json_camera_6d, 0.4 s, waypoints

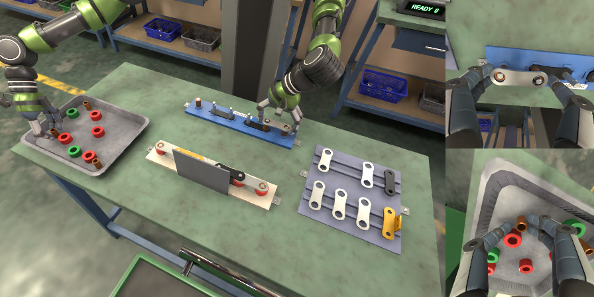R -534 -55 753, -3 62 78, -9 -78 62, 24, tips 0 -21 146, 12 20 147, -12 20 146. L 172 -79 762, -1 62 78, -91 -33 26, 87, tips 0 53 145, 12 -50 147, -12 -52 147. Base. Camera 1439, 2 -62 -78
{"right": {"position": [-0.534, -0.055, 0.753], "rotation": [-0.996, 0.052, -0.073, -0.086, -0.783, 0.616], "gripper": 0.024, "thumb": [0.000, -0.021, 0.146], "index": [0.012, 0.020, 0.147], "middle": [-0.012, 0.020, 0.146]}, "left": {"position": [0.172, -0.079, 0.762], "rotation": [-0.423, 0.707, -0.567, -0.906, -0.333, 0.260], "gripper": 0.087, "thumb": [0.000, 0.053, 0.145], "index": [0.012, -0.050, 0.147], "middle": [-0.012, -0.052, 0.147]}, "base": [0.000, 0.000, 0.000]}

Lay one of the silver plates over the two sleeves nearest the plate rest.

{"right": {"position": [-0.534, -0.055, 0.753], "rotation": [-0.996, 0.051, -0.074, -0.086, -0.783, 0.617], "gripper": 0.024, "thumb": [0.000, -0.021, 0.146], "index": [0.012, 0.021, 0.147], "middle": [-0.012, 0.019, 0.146]}, "left": {"position": [0.172, -0.068, 0.775], "rotation": [-0.423, 0.706, -0.568, -0.906, -0.333, 0.260], "gripper": 0.072, "thumb": [0.000, 0.043, 0.146], "index": [0.012, -0.043, 0.147], "middle": [-0.012, -0.043, 0.147]}, "base": [0.000, 0.000, 0.000]}
